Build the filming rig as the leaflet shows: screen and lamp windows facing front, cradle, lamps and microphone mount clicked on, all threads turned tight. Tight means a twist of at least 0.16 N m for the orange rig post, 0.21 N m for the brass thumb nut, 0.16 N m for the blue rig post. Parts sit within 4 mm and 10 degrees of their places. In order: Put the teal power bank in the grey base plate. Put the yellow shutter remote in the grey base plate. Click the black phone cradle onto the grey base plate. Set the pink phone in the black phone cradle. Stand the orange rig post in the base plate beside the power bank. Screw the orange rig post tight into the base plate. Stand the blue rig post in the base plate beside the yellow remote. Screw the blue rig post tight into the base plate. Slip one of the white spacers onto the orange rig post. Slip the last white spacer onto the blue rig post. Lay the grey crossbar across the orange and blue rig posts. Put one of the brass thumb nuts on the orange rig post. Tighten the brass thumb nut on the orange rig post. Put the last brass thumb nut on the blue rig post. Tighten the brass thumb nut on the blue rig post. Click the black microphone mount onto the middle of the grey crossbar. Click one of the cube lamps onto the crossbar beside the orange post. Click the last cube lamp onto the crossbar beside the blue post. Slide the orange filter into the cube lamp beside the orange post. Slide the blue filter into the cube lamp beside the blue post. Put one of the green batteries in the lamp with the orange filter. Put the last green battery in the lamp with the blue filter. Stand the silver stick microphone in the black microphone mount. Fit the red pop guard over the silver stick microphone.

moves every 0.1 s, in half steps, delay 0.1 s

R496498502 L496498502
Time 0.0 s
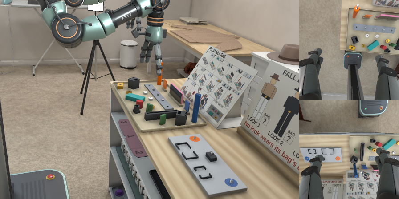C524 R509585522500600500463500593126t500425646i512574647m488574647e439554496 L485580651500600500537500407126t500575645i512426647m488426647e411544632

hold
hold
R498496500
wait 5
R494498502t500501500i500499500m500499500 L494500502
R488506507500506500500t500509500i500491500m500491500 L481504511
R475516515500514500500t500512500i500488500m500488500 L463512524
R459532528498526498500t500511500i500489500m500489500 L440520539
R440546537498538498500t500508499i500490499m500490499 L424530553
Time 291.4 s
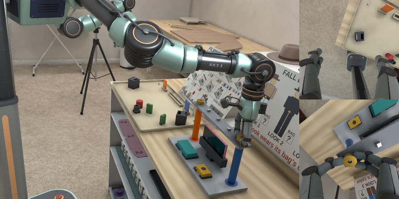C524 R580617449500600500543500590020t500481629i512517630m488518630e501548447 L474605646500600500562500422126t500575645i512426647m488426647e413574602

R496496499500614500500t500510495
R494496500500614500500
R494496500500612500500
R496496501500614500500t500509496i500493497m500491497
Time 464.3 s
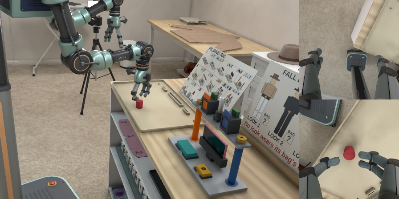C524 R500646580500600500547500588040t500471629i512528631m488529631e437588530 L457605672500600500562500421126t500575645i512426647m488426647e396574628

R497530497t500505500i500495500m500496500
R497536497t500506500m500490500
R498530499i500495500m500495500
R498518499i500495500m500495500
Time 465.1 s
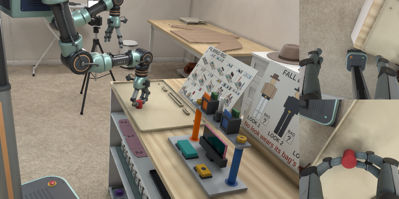C524 R500654579500600500548500588026t500476630i512520631m488520631e437588530 L457605672500600500562500421126t500575645i512426647m488426647e396574628

Rt500505497i500495497m500496497
R500496500t500508496i500493497m500494497
R499486498i500494498
R501472496t500508498i500493498m500493498
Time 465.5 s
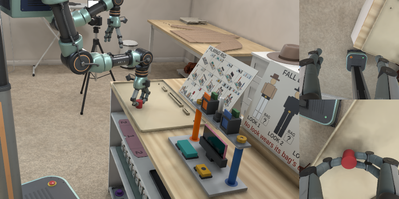C524 R500652579500600500548500588024t500478628i512519630m488519630e437588530 L457605672500600500562500421126t500575645i512426647m488426647e396574628

R503452489t500508498
R508436477i500492497
R518424460m500492497
R526422443
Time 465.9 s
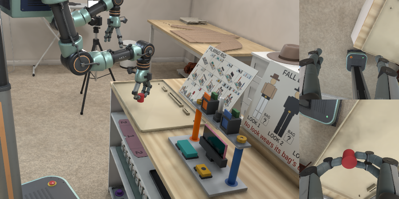C524 R503638573500600500548500588024t500478629i512519631m488518631e439589525 L457605672500600500562500421126t500575645i512426647m488426647e396574628

R537422425
R544428411
R548436404498502501500
R551442401
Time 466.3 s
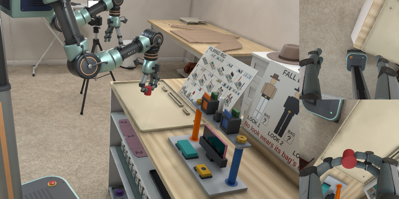C524 R512625556501600500549500587024t500478629i512519631m488518631e451586507 L457605672500600500562500421126t500575645i512426647m488426647e396574628

R553442400
R553442400m500493497
R554444402t500507498
R559444405
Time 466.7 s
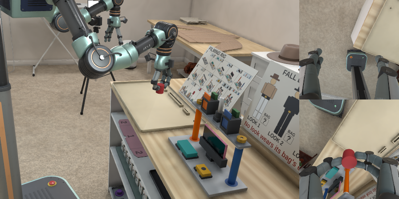C524 R524613535500600499549500587024t500478629i512519631m488518631e466571482 L457605672500600500562500421126t500575645i512426647m488426647e396574628

R563442406500502500500
R566440407
R565442413
R568442415
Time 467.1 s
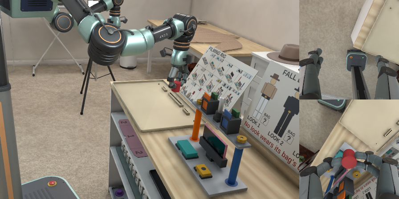C524 R538601515500600499550500587024t500478629i512519631m488518631e475551467 L457605672500600500562500421126t500575645i512426647m488426647e396574628

R570442416
R572442416
R573442418499502498500
R571448420
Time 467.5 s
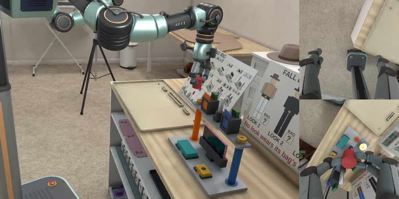C524 R555589497500600500550500586024t500478629i512519631m488518631e481541467 L457605672500600500562500421126t500575645i512426647m488426647e396574628

R563468429
R554488439
R540504456
R527510470
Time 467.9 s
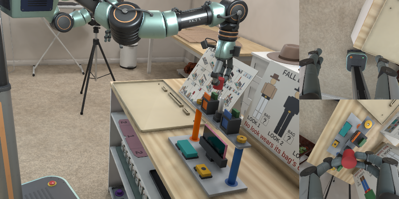C524 R567586483500600501551499586024t500478629i512519631m488518631e488540476 L457605672500600500562500421126t500575645i512426647m488426647e396574628

R511516487498500501500
R501516496
R498510499
Rt500506497i500493497m500494497
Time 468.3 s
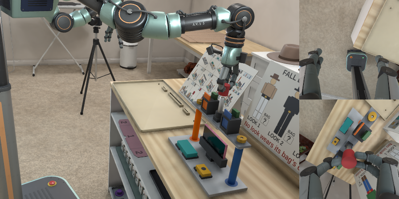C524 R570589481499600500551500586024t500478629i512519631m488518631e490540479 L457605672500600500562500421126t500575645i512426647m488426647e396574628

R496498501499500498500
hold
R494496502t500507498
hold
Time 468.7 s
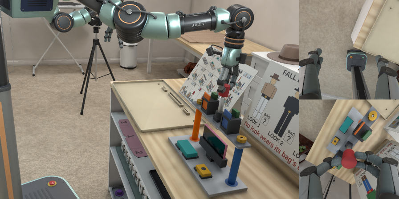C524 R570589481500600500551500586024t500478629i512519631m488518631e490540479 L457605672500600500562500421126t500575645i512426647m488426647e396574628

hold
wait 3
R494496502
hold
hold
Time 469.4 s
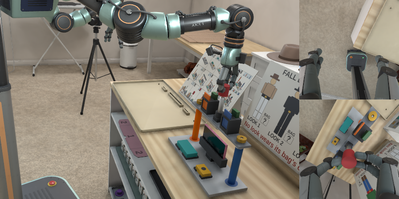C524 R569589481500600500551500586024t500478629i512519631m488518631e490540479 L457605672500600500562500421126t500575645i512426647m488426647e396574628

R494496500
hold
hold
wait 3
R496500501499500498500
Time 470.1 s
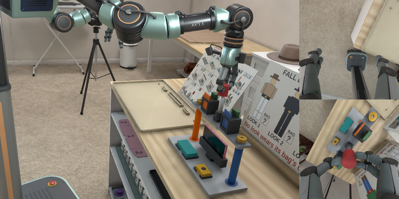C524 R569589481500600500551500586024t500478629i512519631m488518631e490540478 L457605672500600500562500421126t500575645i512426647m488426647e396574628

R496504501498500494500
R496504499
R495502497
R496504501
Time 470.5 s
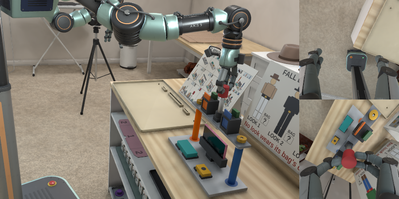C524 R569590481503600499551500586024t500478629i512519631m488518631e488541477 L457605672500600500562500421126t500575645i512426647m488426647e396574628

R497506503
R496508501
R496508499499500498500
R496506499
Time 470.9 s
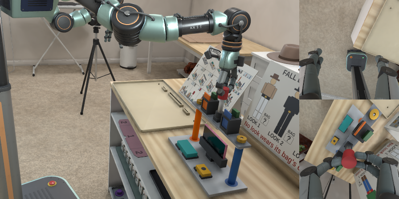C524 R569593481503600499551499586024t500478629i512519631m488518631e488542477 L457605672500600500562500421126t500575645i512426647m488426647e396574628

R496506499
R496506501
R496508501
R496508501
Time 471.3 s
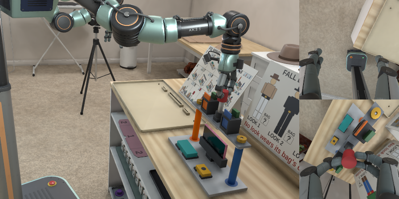C524 R570595481503600499551499586024t500478629i512519631m488518631e488543477 L457605672500600500562500421126t500575645i512426647m488426647e396574628

R496508499
R496506499
R494506500
R494508502
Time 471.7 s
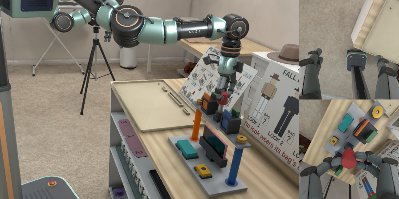C524 R569597481503600499551499586024t500478629i512519631m488518631e488543477 L457605672500600500562500421126t500575645i512426647m488426647e396574628

R496508501
R496504501
R496502501
hold
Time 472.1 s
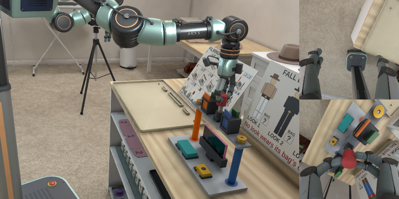C524 R569598481503600499551499586024t500478629i512519631m488518631e488544478 L457605672500600500562500421126t500575645i512426647m488426647e396574628

hold
R496500499t500503499i500496499m500497499
R496498499t500500501i500499500m500499500
Rt500498500i500501500m500502500
R496498501t500497500i500503500m500503500
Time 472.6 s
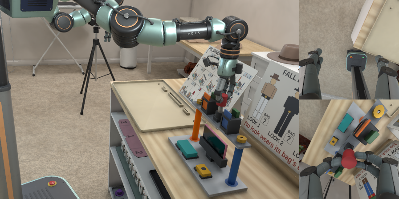C524 R569598481503600499551499586026t500476630i512520631m488519631e488544478 L457605672500600500562500421126t500575645i512426647m488426647e396574628

Rt500496500i500504500m500504500
Rt500496500i500506500m500506500
Rt500499500i500504500
hold
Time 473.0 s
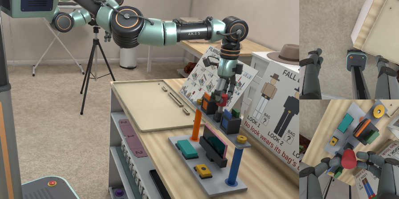C524 R569598481503600499551499586035t500473629i512525631m488524631e488544478 L457605672500600500562500421126t500575645i512426647m488426647e396574628

R496490499t500499500i500502500m500502500
R496476499t500499500
R495456497t500497500i500504499m500504499
R492432488t500495500i500505499m500506499
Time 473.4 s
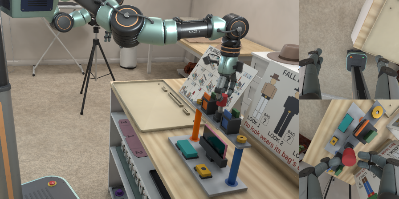C524 R569592480503600499551499586039t500471629i512528631m488528631e488542477 L457605672500600500562500421126t500575645i512426647m488426647e396574628

R490420472t500496500i500504500m500504500
R483440438t500494506i500510510m500511510
R477466409t500497504i500503502m500503502
R476488399t500494508i500509511m500509511
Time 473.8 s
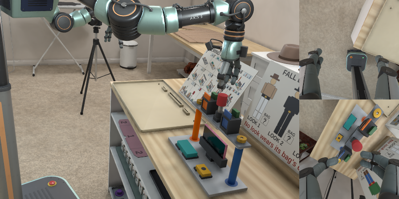C524 R567582469503600499551499586053t500465633i512536636m488536636e486534468 L457605672500600500562500421126t500575645i512426647m488426647e396574628

R478496406t500495505i500504504m500503504
R481498433t500488511i500511510m500511510
R487496460t500483508i500513506m500513506
R491496482i500513504m500513504
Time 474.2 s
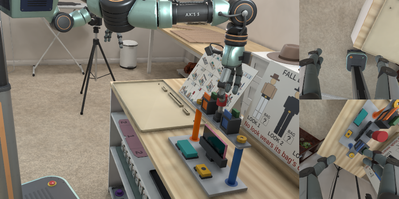C524 R564581453503600499551499586076t500453644i512547645m488547645e483528462 L457605672500600500562500421126t500575645i512426647m488426647e396574628

hold
Rt500497500m500503500
Ri500501500
hold
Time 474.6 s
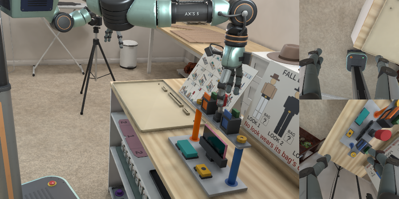C524 R564581452503600499551499586091t500445645i512554646m488554646e483528462 L457605672500600500562500421126t500575645i512426647m488426647e396574628

hold
hold
hold
hold
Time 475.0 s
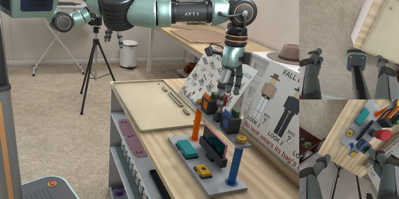C524 R564581452503600499551499586092t500445645i512554646m488554646e483528462 L457605672500600500562500421126t500575645i512426647m488426647e396574628

hold
hold
hold
hold
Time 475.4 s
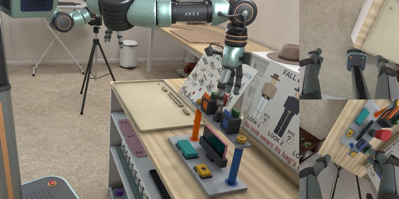C524 R564581452503600499551499586092t500445645i512554646m488554646e483528462 L457605672500600500562500421126t500575645i512426647m488426647e396574628

done
